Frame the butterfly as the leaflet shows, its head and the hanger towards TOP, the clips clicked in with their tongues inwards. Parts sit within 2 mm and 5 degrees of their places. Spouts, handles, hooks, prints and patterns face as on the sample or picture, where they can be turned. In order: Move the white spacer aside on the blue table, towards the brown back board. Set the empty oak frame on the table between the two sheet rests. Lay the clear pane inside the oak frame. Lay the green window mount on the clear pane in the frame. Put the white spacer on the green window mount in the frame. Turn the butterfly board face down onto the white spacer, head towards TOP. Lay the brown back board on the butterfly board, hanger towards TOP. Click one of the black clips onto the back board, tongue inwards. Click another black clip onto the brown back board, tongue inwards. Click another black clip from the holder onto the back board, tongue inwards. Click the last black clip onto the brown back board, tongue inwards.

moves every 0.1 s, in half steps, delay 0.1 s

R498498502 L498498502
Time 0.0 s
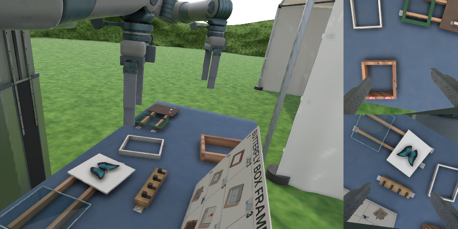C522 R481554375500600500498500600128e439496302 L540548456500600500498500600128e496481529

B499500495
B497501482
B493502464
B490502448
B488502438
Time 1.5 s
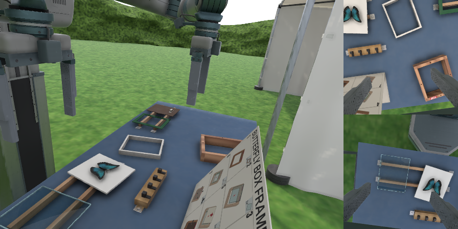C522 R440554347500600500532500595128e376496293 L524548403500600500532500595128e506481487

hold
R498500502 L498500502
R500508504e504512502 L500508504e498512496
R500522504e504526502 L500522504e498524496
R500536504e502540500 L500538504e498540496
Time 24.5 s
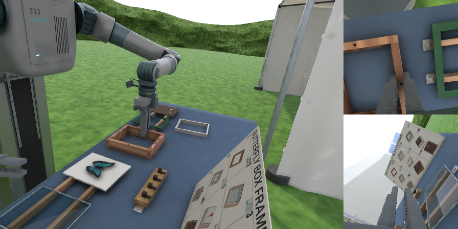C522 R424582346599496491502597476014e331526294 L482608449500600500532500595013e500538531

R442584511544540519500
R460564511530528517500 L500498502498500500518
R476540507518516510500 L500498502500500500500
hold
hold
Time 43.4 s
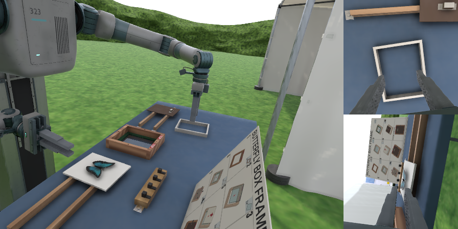C522 R431597391592513463488599505016e334589339 L536596480499600500524500597069e496522554

hold
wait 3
L498498498
L498498496
hold
hold
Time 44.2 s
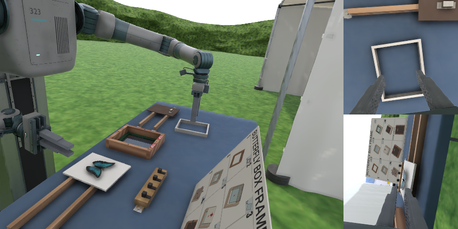C522 R431597391592513463488599505016e334589339 L537596480500600500524500597069e496523554

hold
L498508500
L498518500
L496534500500498500500
L496544500
L498546500
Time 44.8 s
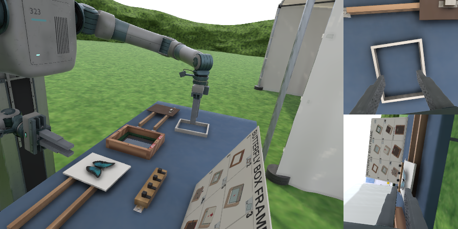C522 R431597391592513463488599505016e334589339 L536600480500600500524500597069e496525554

L498544500
L498538500
L498530500
L498518500
L500508500500500500523
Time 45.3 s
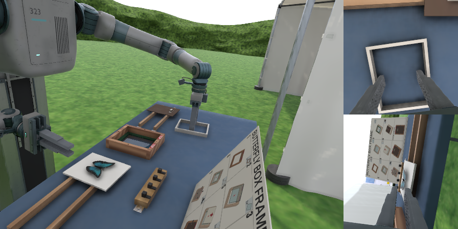C522 R431597391592513463488599505016e334589339 L536607480500600500523500597069e495528553

hold
hold
L498498500
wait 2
L498484500
L498466500
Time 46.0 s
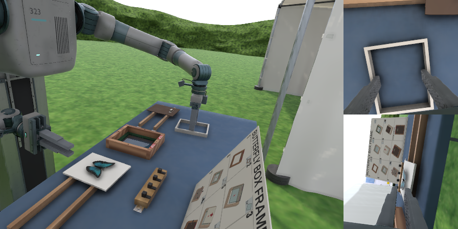C522 R431597391592513463488599505016e334589339 L536609480500600500523500597088e495529553

L496434498
L486412490e508458506
L461414467498502498500
L431432440498504498500
R498500500 L402460416498506500500
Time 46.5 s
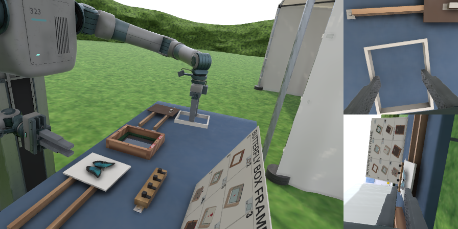C522 R431597391592512463488599505016e334589339 L532595476501600499524501597088e497523553

L386482401498506500500
L378494395498506500500
L375498393496506500500e524522427
L375500393496506500500
L375500393496506500500
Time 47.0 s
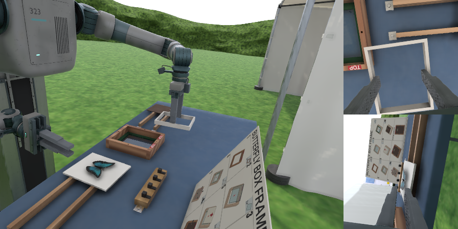C522 R431597391592513463488599505016e334589339 L511593457501600498527502596088e500525544

L377500393496508500500
L379502393
L386506403496506500500
L400512416
L421514436
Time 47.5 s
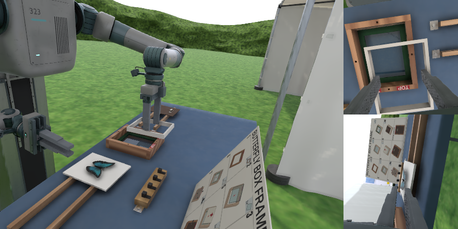C522 R431597391592513463488599505016e334589339 L485594434502600496532504595088e504533519

L445514455e499518442
L469508475
hold
hold
hold
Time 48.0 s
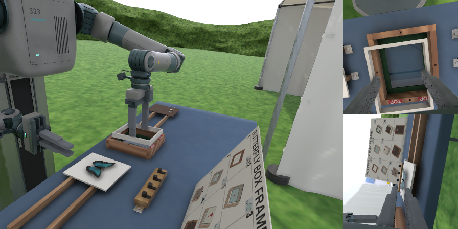C522 R431597391592513463488599505016e334589339 L478596428502600495532504595088e504535511

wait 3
L500500502
L500500504
hold
L500498502
hold
hold
R500504500498500498500 L496504506
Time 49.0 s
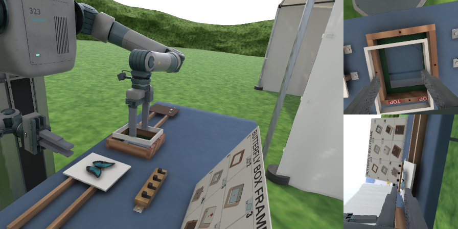C522 R431597391592513463488599505016e334589339 L478596428502600495532504595088e504535512

R502512500496500494500 L492508514
R506524498494500488500 L490514520
R512534496492500484500 L488514520
R516532494494500486500 L490512518
R520526490 L492508514502500500500
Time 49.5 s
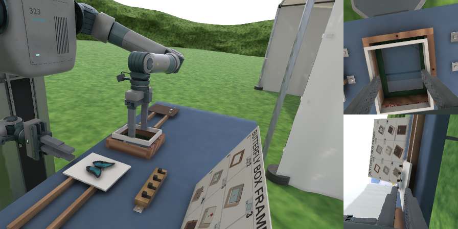C522 R432601391593505463495600502016e335589339 L477598431502600495532504595088e503537514

R526514489 L494506510504500502500
R530508487 L496504506506500502500
R534502487e528502489 L498506502508500502500
R534500487 L500506502508500502500
R526498491 L500508500
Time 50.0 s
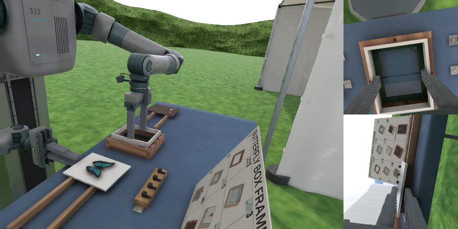C522 R438604388593503462498600501016e338590339 L476600432501600498532501595088e503538514

R514500496500500500484 L498512500
R504498500 L498520500
L498528500
L500528500
L498522500
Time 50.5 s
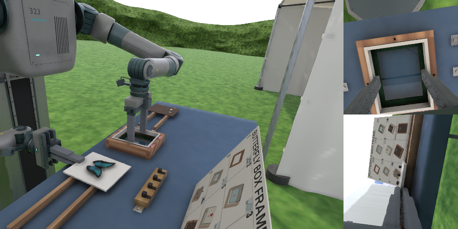C522 R441604387593503462498600501004e341590338 L476604432500600500532500595088e502540513

L498512500
L498504502500500500500
hold
L500498502500500500490
L500498500500500500490
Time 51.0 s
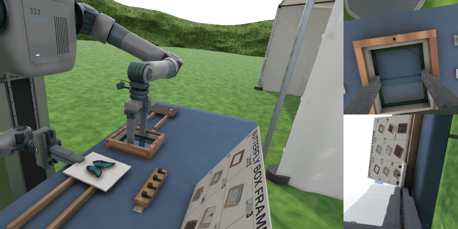C522 R441604387593503462497600501004e341590338 L476606432500600500532500595086e502541513

L500498500500500500497
hold
hold
hold
R498484500 L498484502
R498466502 L498466504
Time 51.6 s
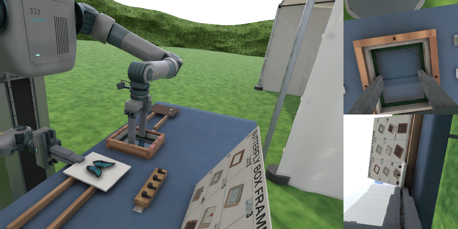C522 R441604387593503462497600501004e341590338 L476606432500600500532500595075e502541513

R500438506508500496500 L502436512500506500500
R502420514520500490500e506504504 L509418528500516500460
R507422530543500479500e512514518 L523428561500536500460
R511436544567500468500e517524536 L536450597500556500461
R515450558585498458500e519534552 L549472627500574500500
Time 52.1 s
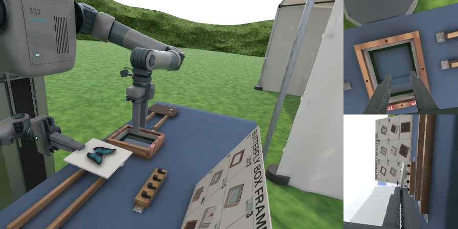C522 R441592390593503463503599515004e341590338 L479594437500600500543500590035e504534516

R516458564597498454500e521536561 L555484645500584500500
R516464568601498452500e522538565 L558488653500590500500
R516468568605496454500e524536567 L558488653500592500500
R516474568605496454500e524534567 L558488655500594500500
R518478566605494454500e524530567 L558488653502594500500
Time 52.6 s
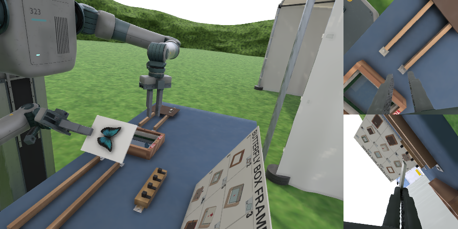C522 R445584403593499464529562573004e345597350 L490591467500600500586500551031e499523548

R518484566607496457500e524528569 L558490653502594500500
R518490566607496459500e524526569 L556490653502592498500
R516498566609496461500e524524571 L555490647500590498500
R516506566609496463500e522520569 L553490641500582498500
R516514564611496465500e518518566 L549500627500566500500
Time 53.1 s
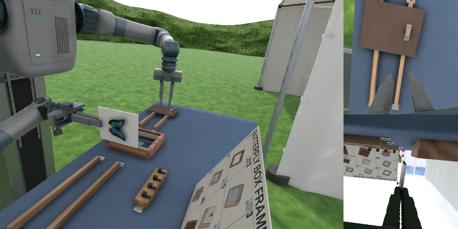C522 R449582416593497465535486593004e350603365 L502589497500600499599500490031e482514577

R516518564611496467500e516514566 L543508613500548500500
R517524562611498469500e514514566 L534514587502528500500
R515526562611500471500e514510566 L523514563502514498500
R515530560611502473500e512508566 L511510536
R515530558609504475500e510506564
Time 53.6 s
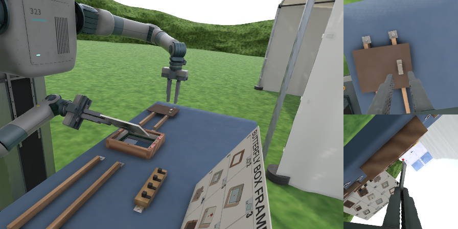C522 R453587431594504466521415548004e353607381 L510591518500600500593500463031e469510590

R513528552597504478500e507504556
R511524544580504482500e505504544
R507518532558502487500e503502530
R503512522540502491500e504500520
R500506510522500495500
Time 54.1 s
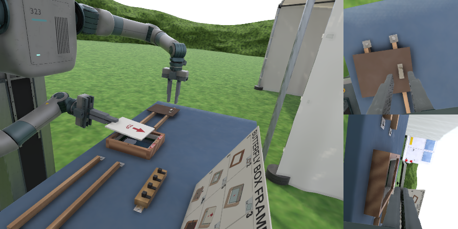C522 R455592439594511467511401496004e354608389 L510592519500600500593500463031e468510591

hold
R498500500504500498500
hold
hold
hold
hold
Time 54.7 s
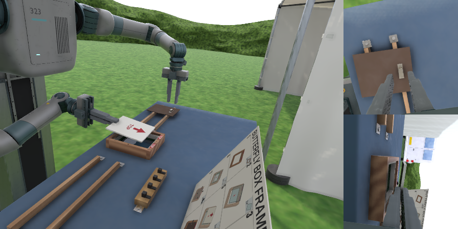C522 R455592440594512468509401492004e354607389 L510592519500600500593500463031e468510591

hold
R498498496 L498498496
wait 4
R496504500502500502500
R496510500
R496514500502500504500
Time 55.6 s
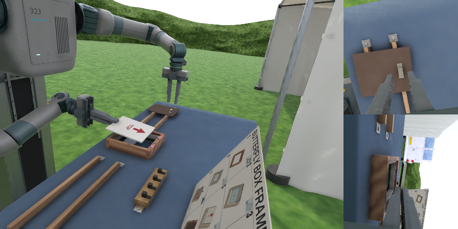C522 R455593440594512468510401491004e354607389 L510592518500600500593500463031e469510590

R498514498
R496512496
R496508494
R496506494498500502500
R498504496496500502500
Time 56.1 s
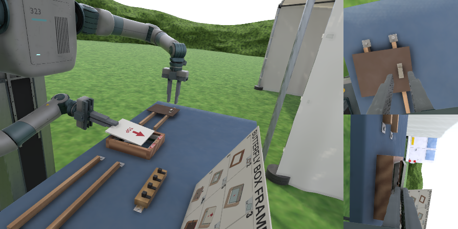C522 R455596439594514468512401491004e353607388 L510592518500600500593500463031e469510590

R498504498494500502500
R498504500492498502500
R498504500
R498506500496500498500
R498510500496500494500
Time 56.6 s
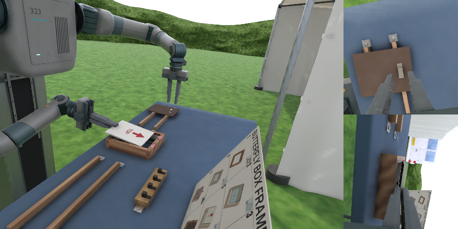C522 R455597439594514468513401495004e353607388 L510592518500600500593500463031e469510590

R496514500496500492500
R496514500496500492500
R496510500
R498506500
R498502500500500498510
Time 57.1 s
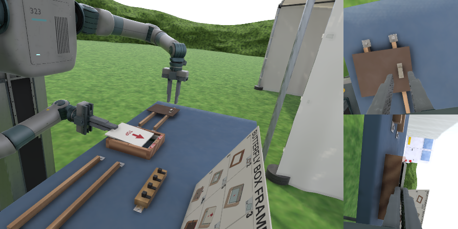C522 R455599439594509467508400497004e353607387 L510592518500600500593500463031e469510590

hold
hold
hold
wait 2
R490498502 L496514500
R482498506 L498530500500502500500
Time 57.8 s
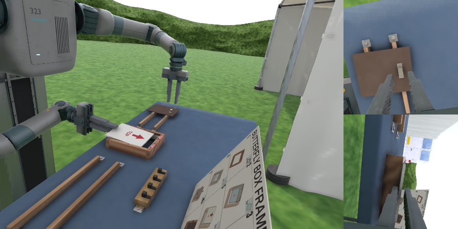C522 R455600439594508467508400497014e353607387 L510592518500600500593500463031e469510590

R474496507e490500504 L496546498
R472494507 L498552498
R480484506 L498550498
R492474502 L498542500
R506474496 L498528500
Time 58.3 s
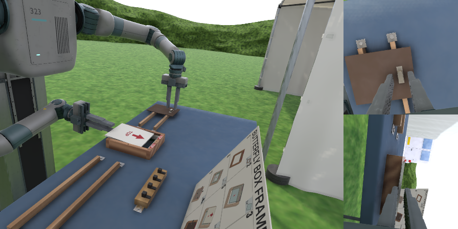C522 R451598441594508467508400497014e351607388 L510602518500600500593500463031e470513589

R518482492 L498514500500500500469
R524492489
R526498489
R522500491
R518500492
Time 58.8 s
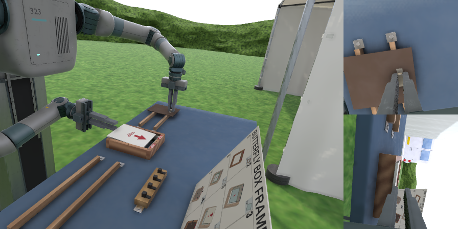C522 R455596439594508467508400497014e354607387 L510604518500600500593500463010e470514589

R514500494
R514500494
R512500494
R512500494e518500494
hold
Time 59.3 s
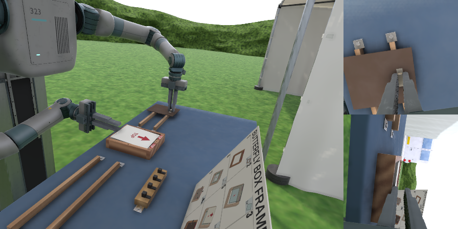C522 R458596438594508467508400497014e356608387 L510604518500600500593500463010e470514589

R504498496
hold
hold
hold
R494484502
R492464502498496498500 L498494498
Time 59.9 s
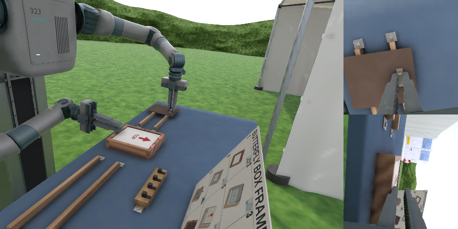C522 R459596438594508467508400497014e357608386 L510604518500600500593500463010e470514589

R502434498494486494500 L498480498
R522410489486474490511e536496433 L496462494
R555394473474456481500e575484368 L491438472
R581388462463440475500e609460305 L483426442500498500500
R593400456455430471500e624426261 L474438395498498498500
